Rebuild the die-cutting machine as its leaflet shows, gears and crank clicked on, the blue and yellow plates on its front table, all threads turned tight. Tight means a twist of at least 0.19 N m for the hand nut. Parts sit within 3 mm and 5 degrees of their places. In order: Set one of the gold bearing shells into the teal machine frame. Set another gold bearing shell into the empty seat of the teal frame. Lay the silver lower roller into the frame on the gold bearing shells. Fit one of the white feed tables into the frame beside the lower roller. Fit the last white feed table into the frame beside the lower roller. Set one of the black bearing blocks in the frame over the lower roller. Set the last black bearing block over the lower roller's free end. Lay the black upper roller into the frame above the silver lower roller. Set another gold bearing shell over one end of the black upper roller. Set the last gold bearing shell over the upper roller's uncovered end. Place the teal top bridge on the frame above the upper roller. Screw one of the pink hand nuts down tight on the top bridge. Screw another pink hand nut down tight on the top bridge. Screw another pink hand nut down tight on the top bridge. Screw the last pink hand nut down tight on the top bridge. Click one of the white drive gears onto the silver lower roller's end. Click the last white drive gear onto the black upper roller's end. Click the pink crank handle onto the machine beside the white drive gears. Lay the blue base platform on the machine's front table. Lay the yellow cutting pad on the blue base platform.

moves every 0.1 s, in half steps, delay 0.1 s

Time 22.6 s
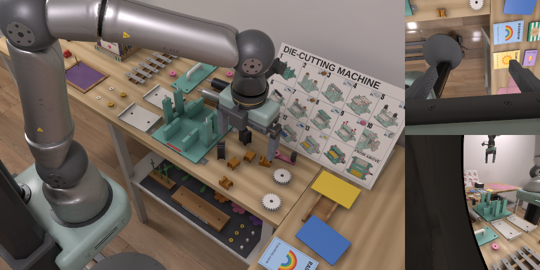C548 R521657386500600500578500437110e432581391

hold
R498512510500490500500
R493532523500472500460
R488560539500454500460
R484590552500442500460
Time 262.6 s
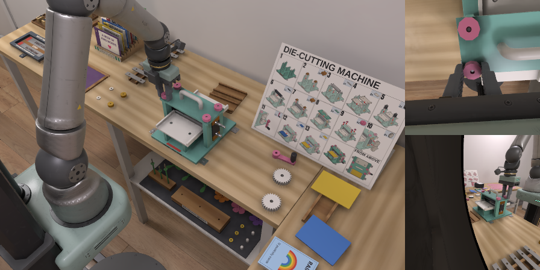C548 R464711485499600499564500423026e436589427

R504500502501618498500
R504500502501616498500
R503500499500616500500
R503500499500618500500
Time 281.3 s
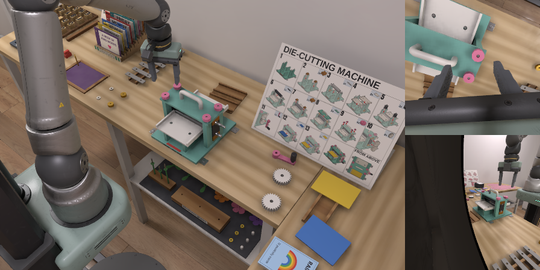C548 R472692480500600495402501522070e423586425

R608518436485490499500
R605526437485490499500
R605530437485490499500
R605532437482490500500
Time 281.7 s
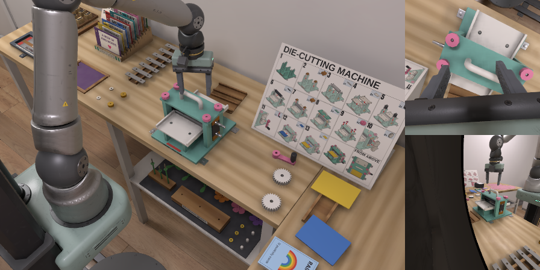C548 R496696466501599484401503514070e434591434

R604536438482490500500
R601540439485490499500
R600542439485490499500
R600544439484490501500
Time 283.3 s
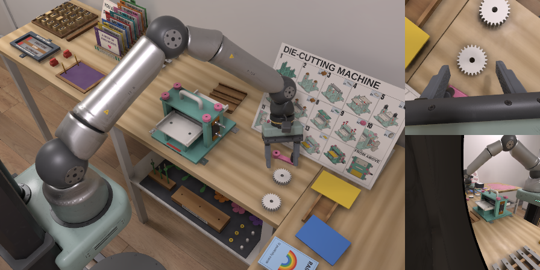C548 R553734429503589455400500494070e478630447

hold
R501520494
R502540486
R501542483497500501500
R501534485
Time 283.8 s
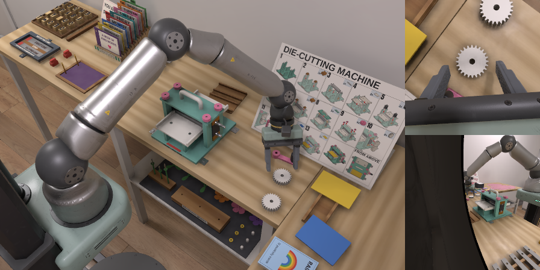C548 R553739427503589455400500494070e480634448

R500518491
R500506496
hold
R500500500500500500473
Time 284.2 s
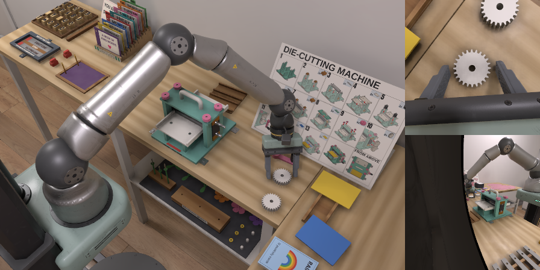C548 R553743425503589454400500494070e481635448

hold
hold
hold
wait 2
R500472500500500500490
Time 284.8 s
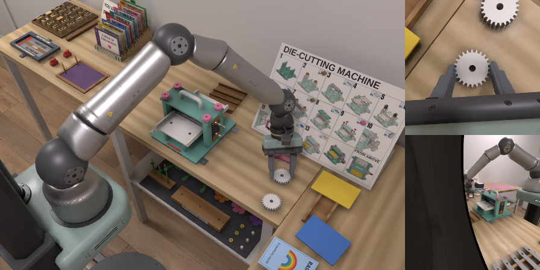C548 R553743425503589454400500494050e481635448

R499442502502500501500
R494422504509496509500
R489422508517492517500
R471448519530486530500
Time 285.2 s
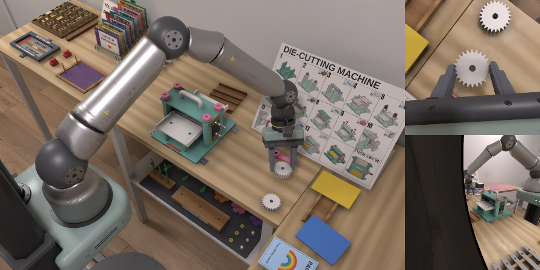C548 R553730426500591458400496491050e478624442

R453480535543480540500
R446500541548476543500
R443508542552476540500
R445512543555476537500
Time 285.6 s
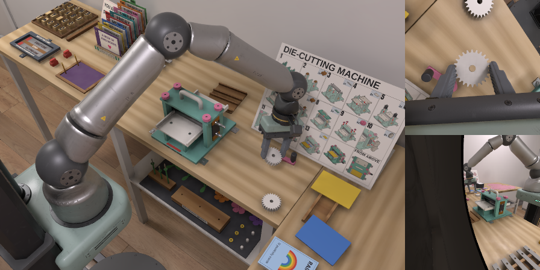C548 R542726434477596487408474471050e483618427

R446512541558478536500
R446516541560478533500
R446516541561480531500
R446514541562480529500
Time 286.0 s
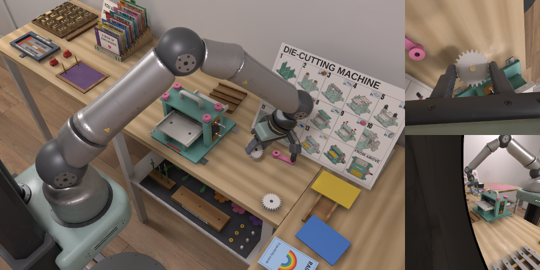C548 R530728443453586521423472443050e491622413

R446514541563482525500e544546435
R444514540564486523500e543554436
R447512537561490520500
R453510535544494514500
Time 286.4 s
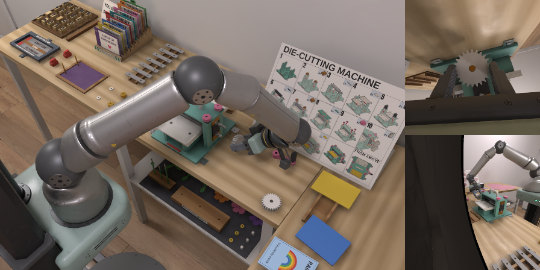C548 R518731452435558549435490424050e499632400

R460508530523496508500
R476504518509498504500
R493502506
hold
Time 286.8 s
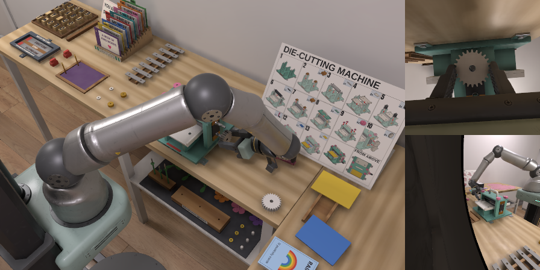C548 R511732457431546556437500422050e501635399

R500500500
hold
R496502503
R493502506499500497500
R490502506
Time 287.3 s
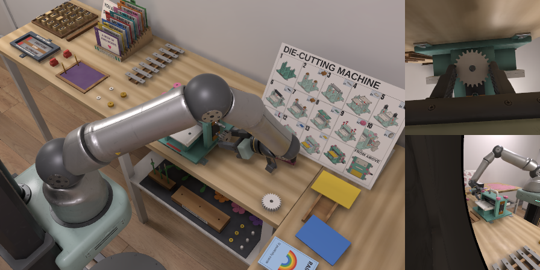C548 R511732457431546556437500422050e501634399

R490500506
R490500506
R490500506
R493500506
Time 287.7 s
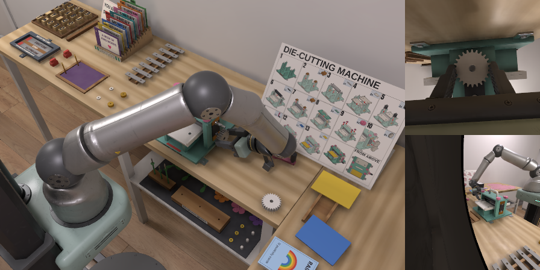C548 R509732459431547555437500422050e500633400

R496500503
hold
hold
R492500507
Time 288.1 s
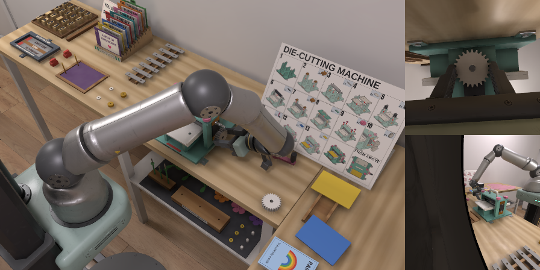C548 R508732459431547555437500422050e500633400

R485500513
R482500514
R485500513
R482500514
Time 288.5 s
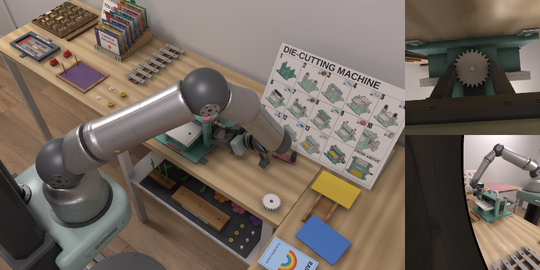C548 R506732461431547555437500422050e499632401

R482500516
hold
hold
R487500509
R494500504
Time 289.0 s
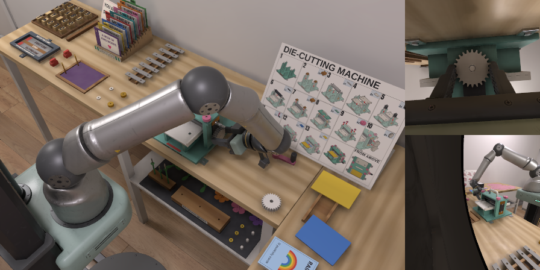C548 R506732461432548555437500422050e499632401

R500500500
R506500496
R507500494
R507500494
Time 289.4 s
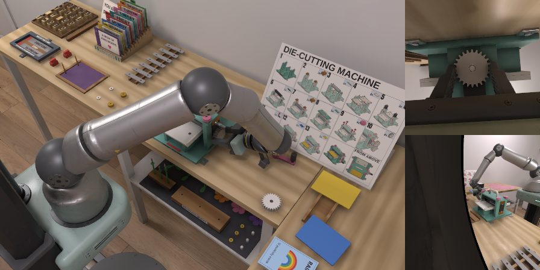C548 R507732460431547555438500422050e500633401

hold
hold
R500500500
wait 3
R501500498500500500516
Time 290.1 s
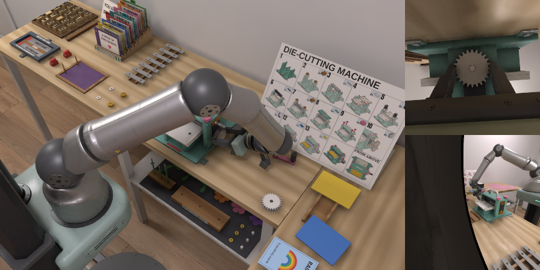C548 R507732460431547555438500422050e500633401

hold
hold
hold
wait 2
R522496482
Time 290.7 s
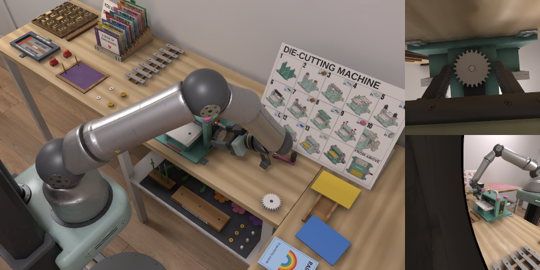C548 R507732460431547555438500422066e500633401

R544492463495500497504
R547496451473504487500
R540500448454506476500
R539500441444508469500
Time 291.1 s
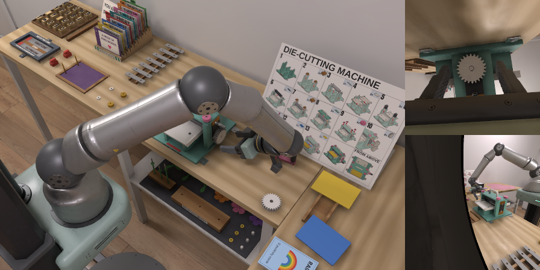C548 R517731450438563547435492424070e497627402

R540502433441510466500
R540500433440512463500
R540500433441514461500
R541500431444516460500
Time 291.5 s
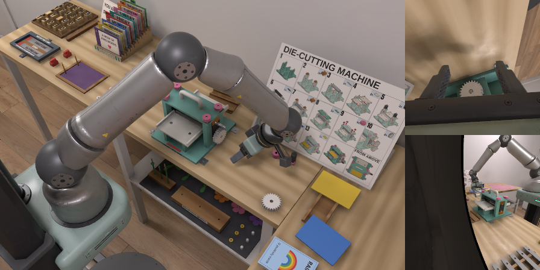C548 R526732435462591516424479438070e485614413

R539498430445516457500
R539498430446516455500
R540496428449518454500
R543498427451518453500
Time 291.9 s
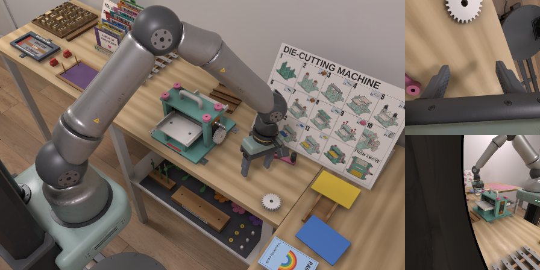C548 R535731419494598481411486457070e474610427

R539500430455514455500
R530512446469508468500
R520522463483504483500
R508518477
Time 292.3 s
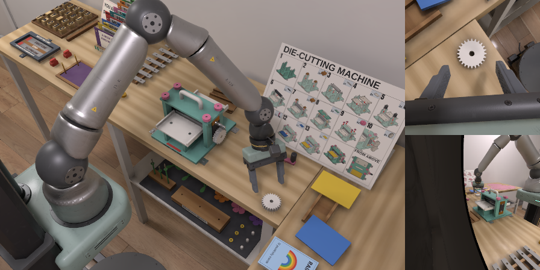C548 R542733407514590458406499466070e471616441

hold
hold
hold
hold
hold
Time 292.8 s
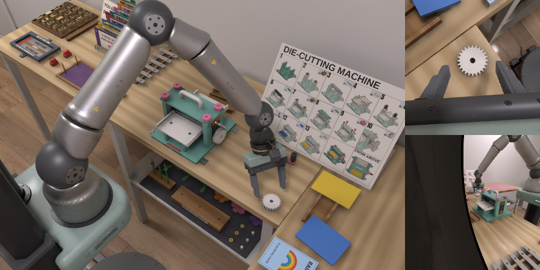C548 R542734406515589458406499466070e471616441

hold
R499502502
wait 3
R503520495499500497500
R504538486
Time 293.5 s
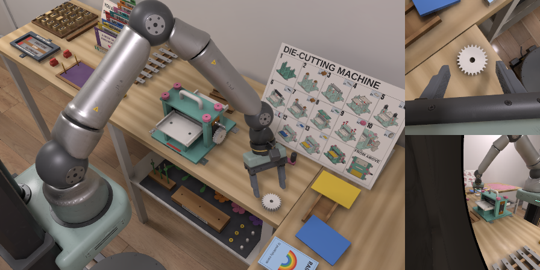C548 R542735406515589458406500466070e472618442

R506540483
R507532486
R503518493
hold
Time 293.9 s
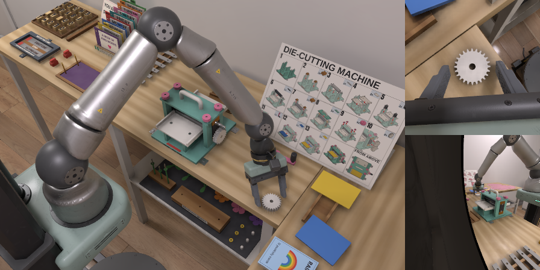C548 R543743403516589457406500466070e476623442

hold
R500500500500502500473
hold
hold
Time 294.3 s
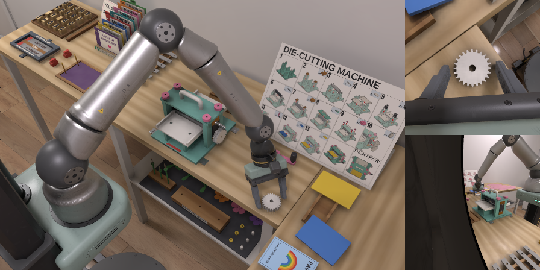C548 R543743403515589457406500466051e476623443

hold
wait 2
R498480504505498504490
R494462513512496512500
R480464533525492527500
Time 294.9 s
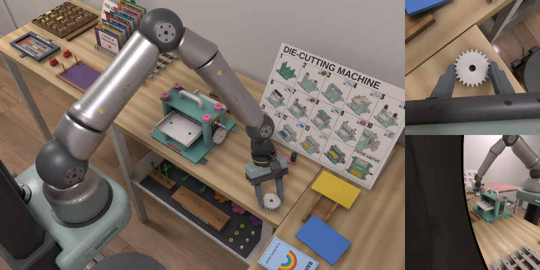C548 R543740404514590459406499465050e475618438

R470472554538486542500
R467472566547484546500
R465472570549484545500
R464476572550484544500
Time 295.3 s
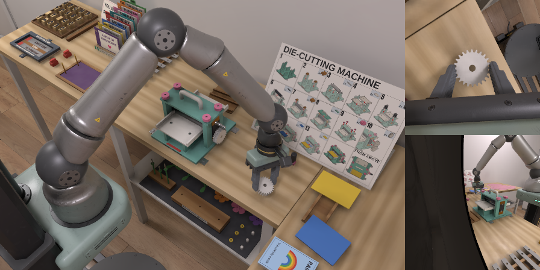C548 R536733416488598487413483453050e480611418

R464476572554484541500e539516426
R464476572556484540500
R465474570556486540500
R464474572557488538500
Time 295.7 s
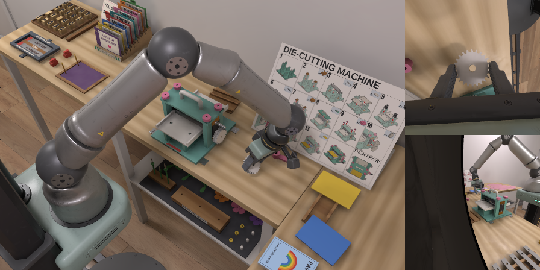C548 R528728431458588522426481435050e488616404

R464472572561488535500
R462472571560490533500
R461474568554492530500
R463480555538496522500
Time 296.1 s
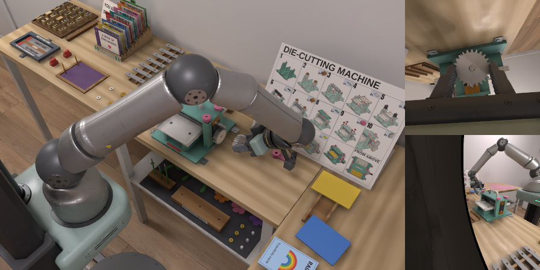C548 R520721447436558550436495423050e496626396

R468490540519498511500
R481496522507500503500
hold
R500500500
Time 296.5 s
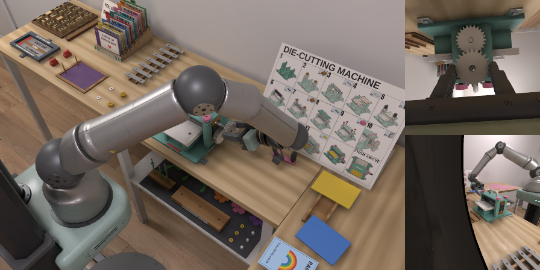C548 R515719454431546556437500422050e497627396

hold
hold
R496500503
R493500506499498502500
R490500506
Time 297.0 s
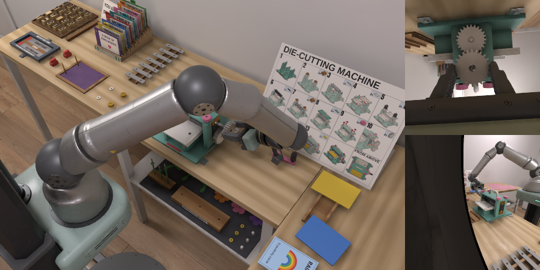C548 R514719455431546556437500422050e497627397

R490500506
R490500506
R491500509
R492500507
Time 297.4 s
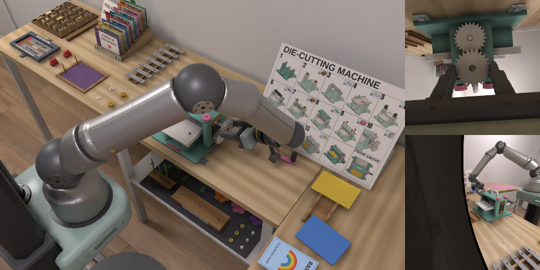C548 R512719456430546555438500422050e497627397

R492500507
R492500507
R490500506
R491498505
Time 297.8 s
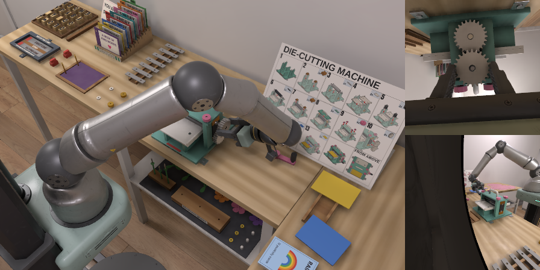C548 R510719458430546555438500422050e496626398

R492500507
R492500507
R494500504
hold
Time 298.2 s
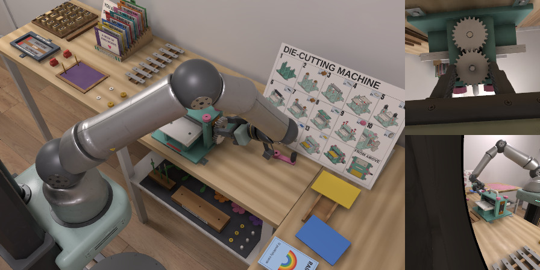C548 R508719459430546555438500422050e496625399

hold
R492500507
R485500513
R482500514
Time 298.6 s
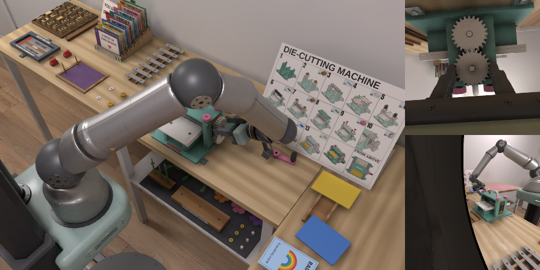C548 R507719460430546555438500422050e495624399

R482500514
R482500516
R479500517
hold
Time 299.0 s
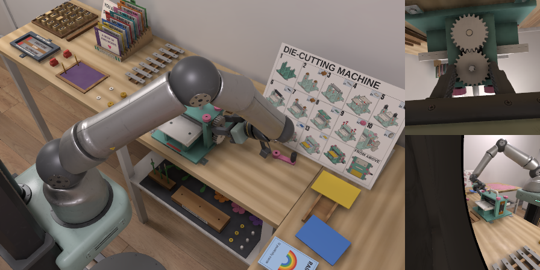C548 R507719461431547555437500422050e495623399

R482500514
R487500509
R494500504
R500500500
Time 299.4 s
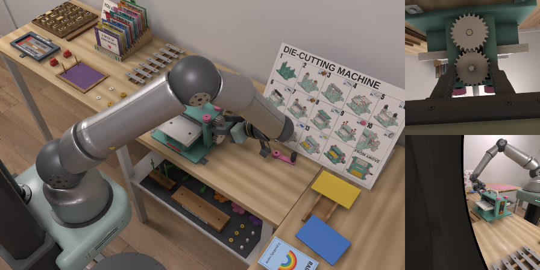C548 R507719461431547555437500422050e495624399

R504500495
R507500494
R507500494
hold
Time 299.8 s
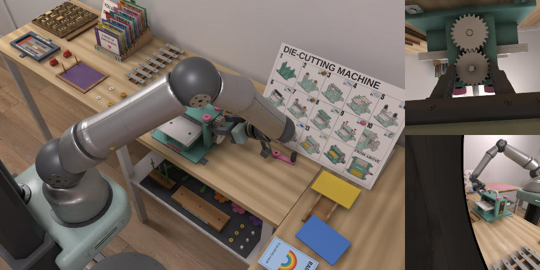C548 R507719460430546555438500422050e495625399

hold
R500500500
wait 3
R501500498500500500516
hold
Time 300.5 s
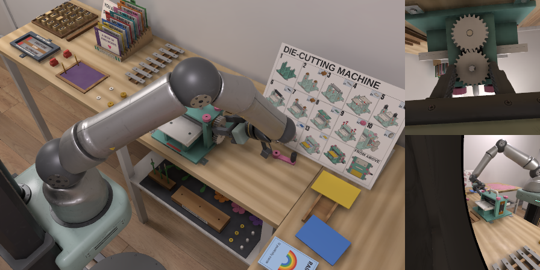C548 R507719460430546555438500422050e495625399

hold
hold
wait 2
R522496482
R545494466499500497500
